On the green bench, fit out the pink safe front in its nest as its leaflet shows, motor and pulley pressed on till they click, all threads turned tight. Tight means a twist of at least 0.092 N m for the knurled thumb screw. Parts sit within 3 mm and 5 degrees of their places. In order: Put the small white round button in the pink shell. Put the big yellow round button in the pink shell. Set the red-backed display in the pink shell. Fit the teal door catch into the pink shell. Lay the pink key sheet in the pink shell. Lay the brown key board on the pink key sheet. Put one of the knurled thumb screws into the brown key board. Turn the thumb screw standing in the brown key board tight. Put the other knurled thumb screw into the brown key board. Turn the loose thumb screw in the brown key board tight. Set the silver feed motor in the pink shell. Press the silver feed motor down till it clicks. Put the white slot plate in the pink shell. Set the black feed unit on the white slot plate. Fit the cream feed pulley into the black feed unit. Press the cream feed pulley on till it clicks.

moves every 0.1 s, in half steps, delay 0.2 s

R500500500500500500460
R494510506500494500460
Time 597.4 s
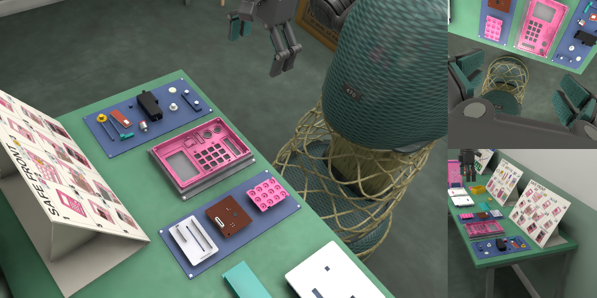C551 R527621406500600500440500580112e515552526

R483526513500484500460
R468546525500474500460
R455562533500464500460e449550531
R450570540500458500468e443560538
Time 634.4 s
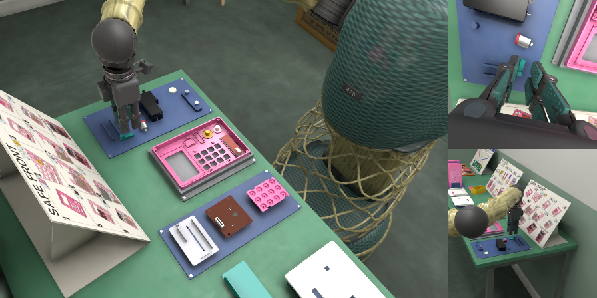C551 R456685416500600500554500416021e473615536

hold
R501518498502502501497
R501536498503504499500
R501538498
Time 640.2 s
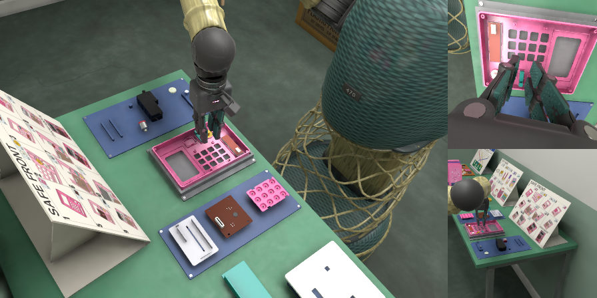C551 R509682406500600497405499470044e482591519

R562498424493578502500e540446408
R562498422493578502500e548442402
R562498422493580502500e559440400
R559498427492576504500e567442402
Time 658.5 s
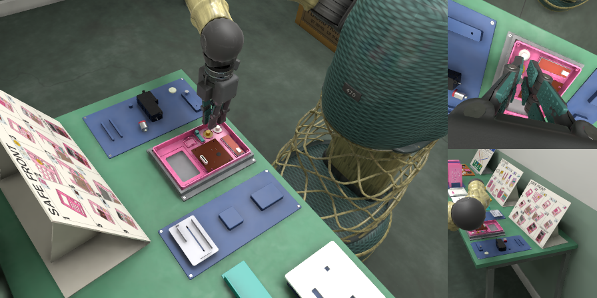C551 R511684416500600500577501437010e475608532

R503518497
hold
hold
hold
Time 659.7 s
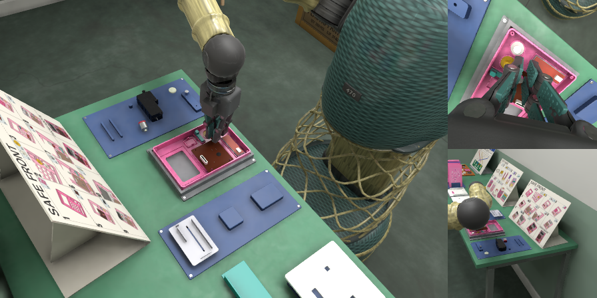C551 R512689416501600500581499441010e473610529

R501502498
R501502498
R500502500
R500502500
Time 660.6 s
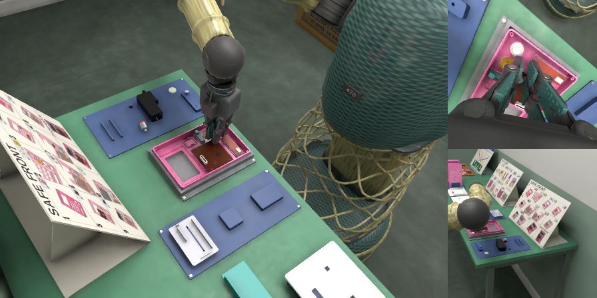C551 R512690415501600500578499438010e473610528

R504506489500604500500e507480485
R501506490500604500500e509476486
R499508489502606501500e510472484
R498508489503606499500e510474484
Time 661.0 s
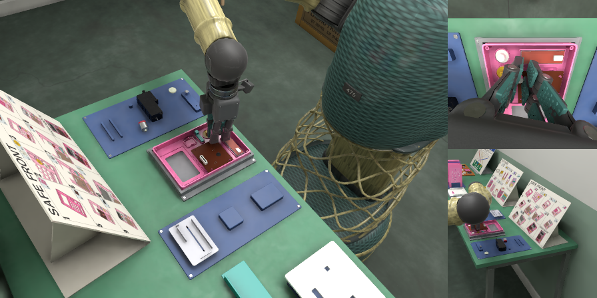C551 R513690413500600500504500400010e475604525

R495508490501608498500e511474487
R494508492500608500500e513472487
R492508493502610501500e513470487
R491508495502610501500e515470488
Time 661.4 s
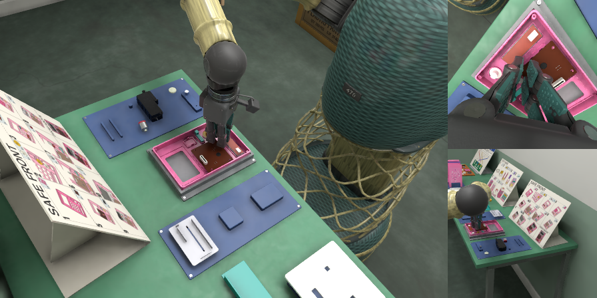C551 R512690411501600500439501421010e478598522

R491508497502610501500e514472490
R490508499500610500500e517468493
R491508501500610500500e519464494
R490508503502610501500e520464492
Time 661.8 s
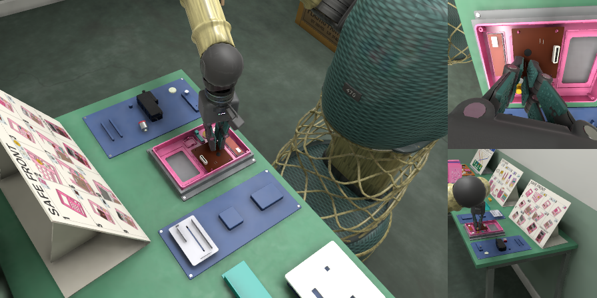C551 R510690410501600501400501490010e482591520

R492508506502610501500e522464493
R494508506502608501500e523462493
R495508509502608501500e528458493
R497508509502610501500e531454489
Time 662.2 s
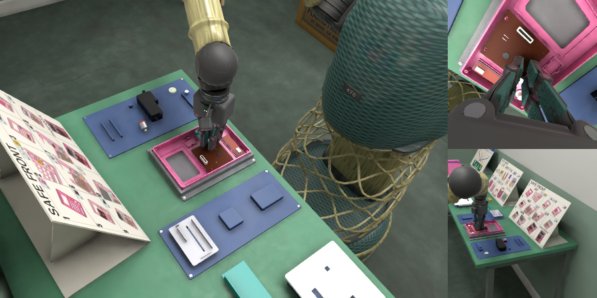C551 R507690411501600500432501573010e486583519

R499506510502606501500e532454487
R500506506502568501500e520470490
R502506501502526501500
hold
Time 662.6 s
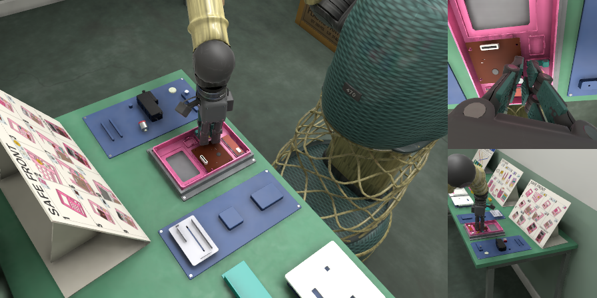C551 R506690413501600500492500600010e492574518

R503506499499500502500
hold
R503506499500500500500
hold
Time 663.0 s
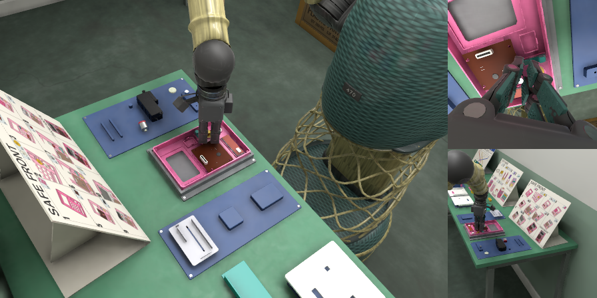C551 R506690413501600500497500600010e493574518

R503506499500494500506
R502500494500458500500e486520504
R503494491498418499500
R501490490498396499500e470542513
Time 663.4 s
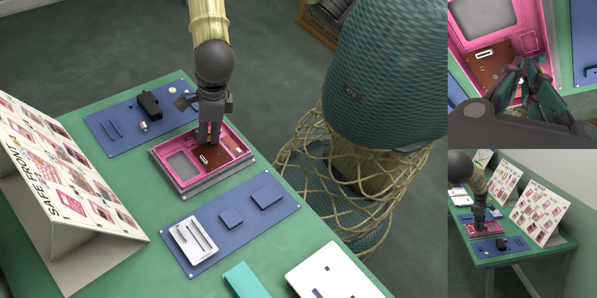C551 R507691413501600501492499600015e491575518

R505494491498390499500e469546511
R509500492498392499500e471544505
R511500493498392499500e473542504
R510498495498392499500e478538503
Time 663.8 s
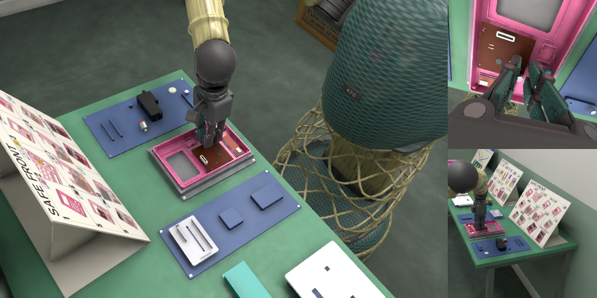C551 R508689411501600501418501558016e485585520

R511500498500392500500e480538504
R511502499500392500500e481534506
R512502502498390499500e480538508
R511500504498392499500e482534511
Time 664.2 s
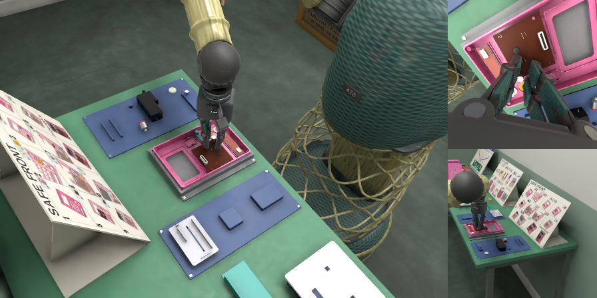C551 R510689410501600501400501490016e481593521

R508500507498392499500e486532510
R508500507498392499500e487530513
R508502509498392499500e487532513
R505502510500394500500e485534512
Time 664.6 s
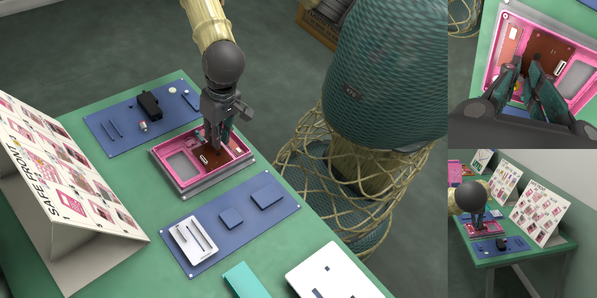C551 R512689411501600500439501421016e477600523

R501502511500396500500e487532513
R499502510498398499500e491528514
R499504508498416499492e494520511
R500502500500490500500e498504499
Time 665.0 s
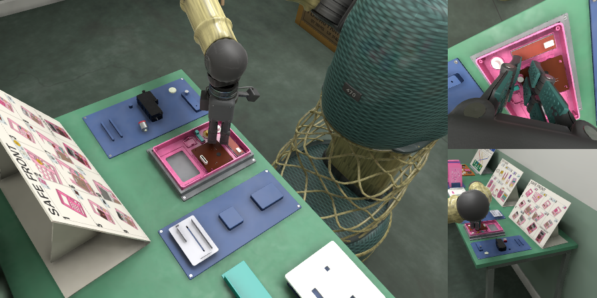C551 R512690414501600500523500403016e475607526

R503502492502566501500e504486489
R502504488502600501500e510474484
R500504487502604501500e510472484
R498506489500606500497e511470485
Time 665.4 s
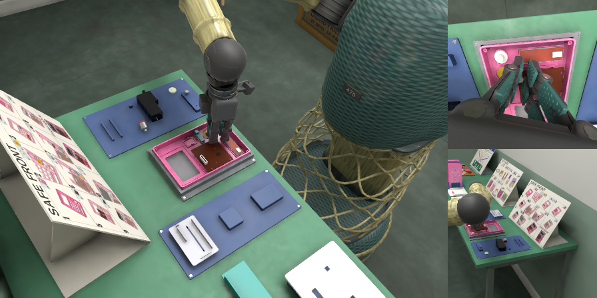C551 R512690413501600500506500400010e475605525

R495506490500608500500e511472487
R494506492502610501500e513472487
R492506493502610501500e513472487
R491506495500610500500e516468491
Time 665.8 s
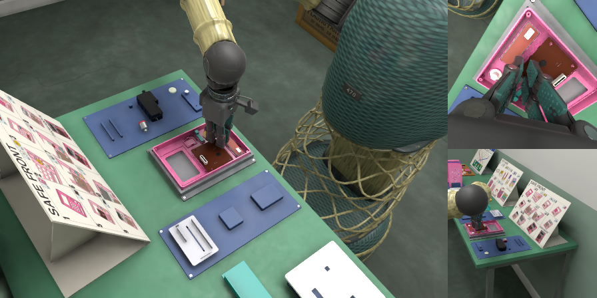C551 R512690411501600500433501426009e478598522

R491506497500610500500e515468492
R490506499502610501500e517468493
R489506501502610501500e519466494
R490506503502610501500e521464494
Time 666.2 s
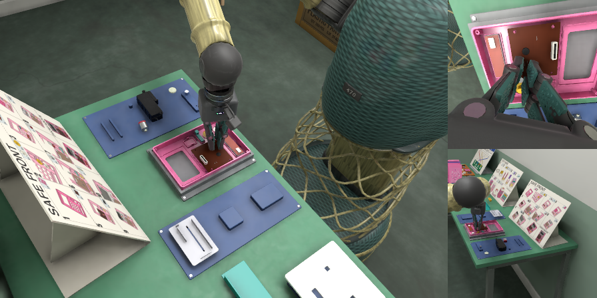C551 R510690410501600500400501498009e481591520

R490504505502610501500e523460495
R492504506501610503500e523460493
R493504508501610503500e528456493
R497504509502610501500e530454491
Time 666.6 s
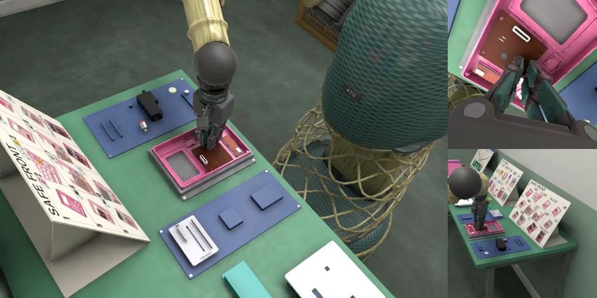C551 R507690411502600501430501572009e486583520

R497504508502592501500e529460491
R499504504501550503500e517478493
hold
R500504500500502500500
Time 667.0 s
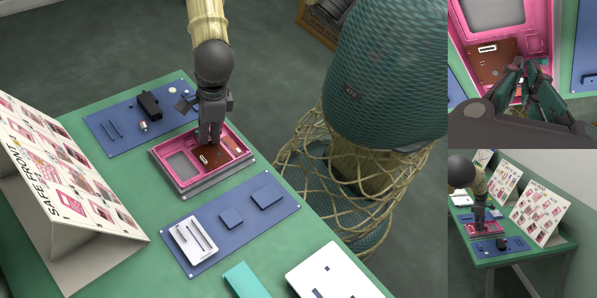C551 R507690413501600500494500600009e491576519

hold
R501502498500484500506
R502498494500440500500
R503494491500404500500e472536507
